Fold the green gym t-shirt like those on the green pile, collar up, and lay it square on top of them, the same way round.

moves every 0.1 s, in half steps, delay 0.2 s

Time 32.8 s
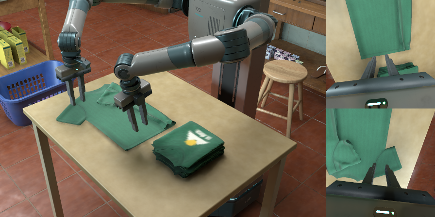C535 R415724581500600500426500433035e426634663 L482719535513598512573482566033e555629521

R473498479 L481504483498500503500
R468498476 L476506479496500505500
R465500473 L474508478495500506500
R465502473 L471510478495500506500
R467504474 L471514478494500505500
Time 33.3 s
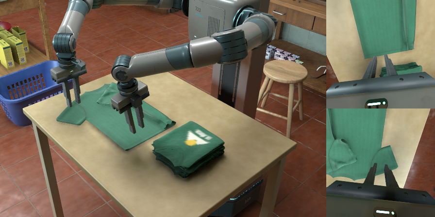C535 R410724577501600501426501433029e428637659 L477720531511599510573486566028e553630522

R467508474 L473516476494500505500
R470512477 L475520480492500507500
R471514478499500502500 L479522481494500508500
R476516482 L483526487494500508500
R479518484 L485526486494500508500
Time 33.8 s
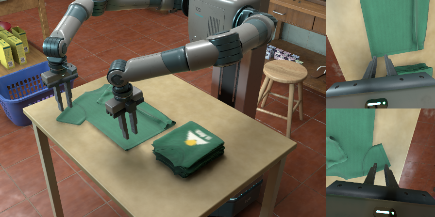C535 R403726571501600501426501433029e431643651 L472725526507600506574491567028e550633523

R484520488 L487528490495500506500
R486524492 L489528491495500506500
R491524495 L494528495495500506500
R495524496 L495528496495500506500
R498522499 L498524499
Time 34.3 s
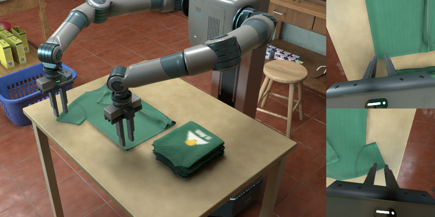C535 R399731569501600500426501433029e434648646 L469731524502600502574497567028e549637522

R500518500 L500522500496500505500
R499512502
L502506501
hold
R503498502
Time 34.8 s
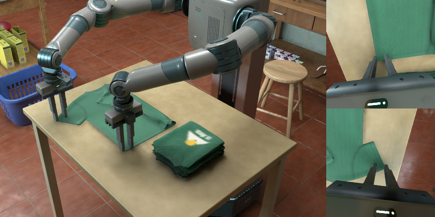C535 R399735568500600500426500433029e435651644 L469735524500600500574500567028e550638522

hold
hold
hold
hold
R504496505 L500498503
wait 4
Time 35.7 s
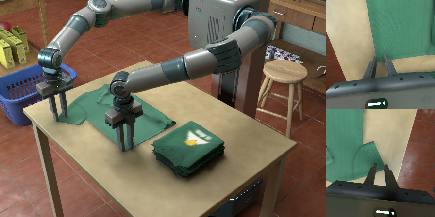C535 R399734568500600500426500433029e434651645 L469735524500600500574500567028e550638522

R500502503 L500500503
R500504503 L500502503
R502506504 L500504503
R503506502 L502506501
R503508502 L502506501
R503508502 L502508501
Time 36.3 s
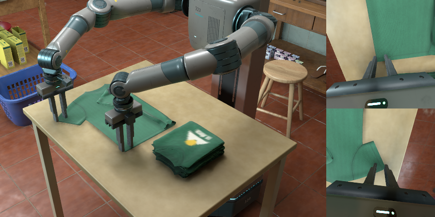C535 R399736568500600500426500433028e434651645 L469736524500600500574500567028e549639522

R503508502
L502506501
hold
R503508502
hold
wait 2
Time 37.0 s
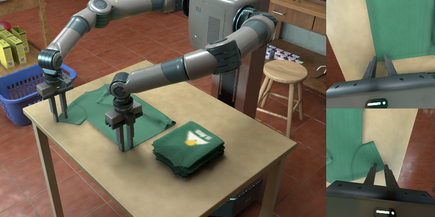C535 R399736568500600500426500433028e435652644 L469736524500600500574500567028e549639522

R504506505 L505506504
R505506506500500500495 L506506505498500499495
R507506508
R508506509500500500490 L508506506500500500490
R508506509 L506504505
R508504509500500500490 L506504505500500500496
R508506509 L508506506
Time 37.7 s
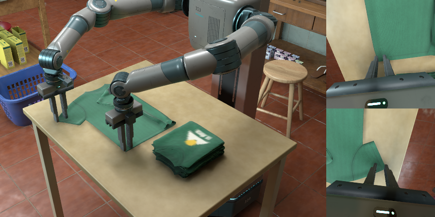C535 R399736569500600500426499433028e434651646 L469736525500600500574500567018e550639522

R508506509500500500491 L508506506500500500495
L510506507
R508504506501500498497 L510506507500500500497
R510504507 L510504507
R507506508 L508506506501500498495
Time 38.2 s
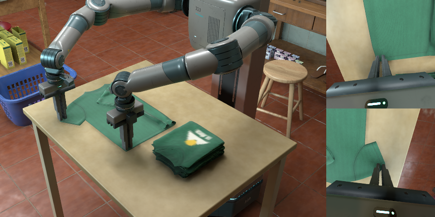C535 R400736570499600499426499433003e433650648 L470736525499600500574500567003e551638521

L508506506501500498500
R505504506
hold
hold
R504506505
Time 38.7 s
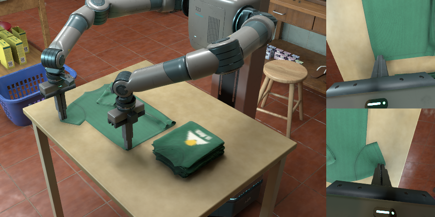C535 R401736570500600499426499433003e432650648 L471736526499600500574501567000e551638521

hold
L505504504
hold
L505506504
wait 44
L505498504
L505492504501502498535
L505488504
L503486502
hold
hold
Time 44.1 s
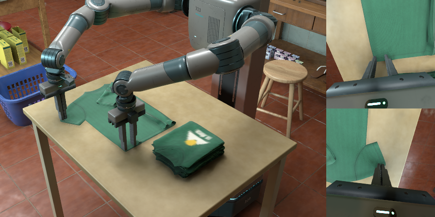C535 R401736570500600500426500433003e432650648 L471734526500600500575500567035e551638521

L502500501
L502506501
L502508501
L500508503
L500504503
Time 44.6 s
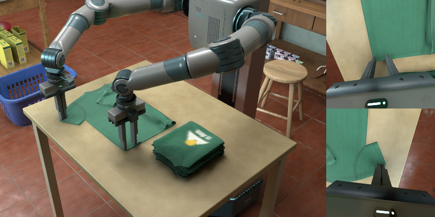C535 R401736570500600499426500433003e432650648 L471735526500600500575500567035e552638521

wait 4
L500500500
L500502500
L500504503
L500504503
hold
hold
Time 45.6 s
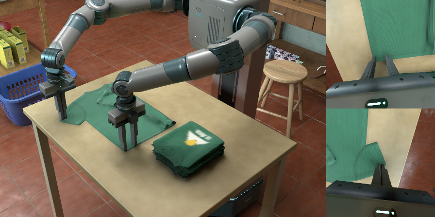C535 R401736570500600499426499433003e432650648 L471736526500600500575500567035e551638521

L500506503
hold
hold
R505504504
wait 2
L500504503500500500497
L502504504500500500496
L504504505500500500497
L505504506
L507506508500500500494
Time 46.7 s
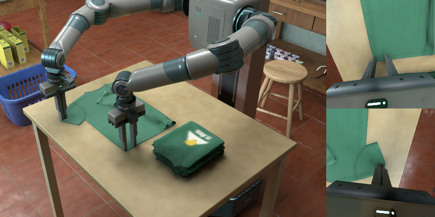C535 R401736570500600500426500433003e432650648 L471736526500600500575500567030e551638521

L508504509
L510504507501500498495
R504504505 L510506507
L508506506501500498496
L510506507
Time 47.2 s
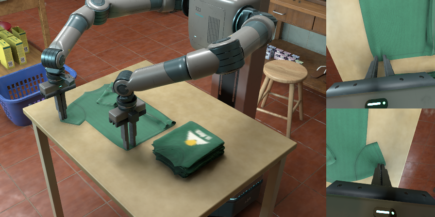C535 R401736570500600500426500433003e432650648 L472736527500600500575500567019e552638521

L510506507500500500495
L510504507
L510504507501500498497
L510506507
L508506506501500498495
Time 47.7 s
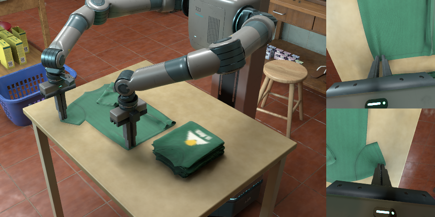C535 R401736570500600500426500433003e432650648 L473736528500600500575500567005e552638520

hold
hold
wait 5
R505498506 L505502504500498500500
R507490508 L505498504
R510480510 L505496504
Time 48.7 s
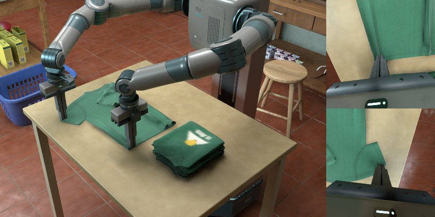C535 R401736570500600499426500433003e432650648 L473736528500600500575500567002e553637520

R511470511500498503500 L505492504
R515462514 L505490504499500502500
R518458516498500503500 L505486504498500503500
R521452519495500504500 L505486504496500505500
R523450523495500504500 L504484505495500506500
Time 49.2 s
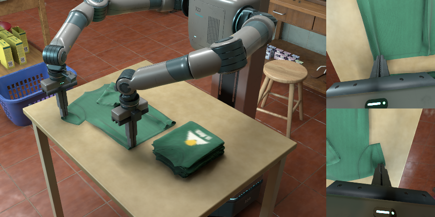C535 R403730572499600500426499433001e430644652 L474734529500600499574501567002e554636520

R529450525495500504500 L504486505495500506500
R523464520498500503500 L505488504
hold
hold
R502498501
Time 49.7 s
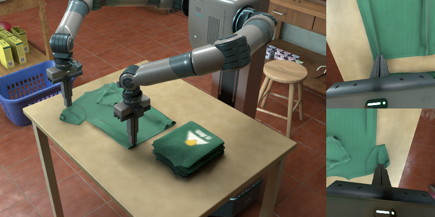C535 R407722576496600497426494433001e427636660 L475732529496600497574505567002e556634519

R502498501500500500500
hold
R503498502500500500540
R499498502500500500540
R496500499500500500531
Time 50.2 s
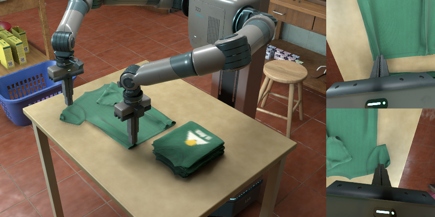C535 R408722576496600497426495433013e427636660 L475732529496600497574505567002e556634519

R494502498501500498500
R492504497
R492508497501500498500
R491512495501500498500
R492516497
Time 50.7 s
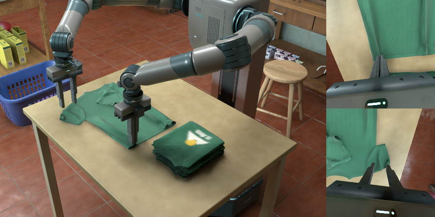C535 R406723575497600498426496433044e428638659 L475732529496600497574505567002e556634519

R491520498502500497500
R493524500
R496528499502500497500
R498532499
R500534500501500498500
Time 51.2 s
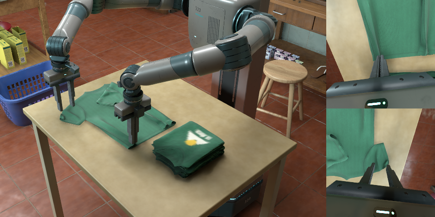C535 R404727574498600499426498433044e429642656 L475732529496600497574505567002e556634519

R499530502501502498500
R499528502
R500520503
hold
hold
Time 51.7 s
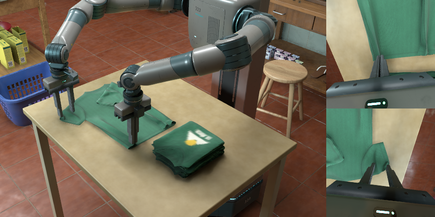C535 R404734574500600500425500433044e429647654 L475732529496600497574505567002e556634519

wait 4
R502498501
R500498500
hold
hold
hold
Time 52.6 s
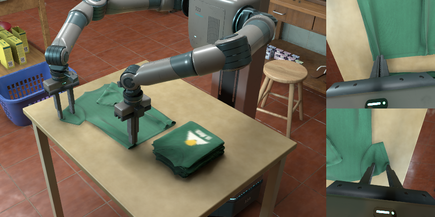C535 R404735574500600500425500433044e429647653 L475732529496600497574505567002e556634519

hold
R503502502
R502504501
R502506501
R500506503
R500506503
